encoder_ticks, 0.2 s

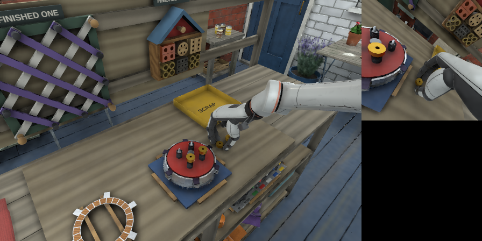R joints 19 2 120 21 29 -50, 588 -112 39, 0 1 -100, 100 1 0, 30, tips 22 41 176, 34 93 178, 9 92 178, -14 59 87, -31 56 80. Torso joints 403. Base. Camera 238 390 614, 59 -51 -63, -63 -77 3
2265,2067,3419,2292,2383,1484,30,22,41,176,34,93,178,9,92,178,-14,59,87,-31,56,80,403,0,0,2048

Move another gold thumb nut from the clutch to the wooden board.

2265,2067,3419,2292,2383,1484,30,21,41,177,34,92,178,9,92,178,-14,57,92,-30,56,82,403,0,0,2048
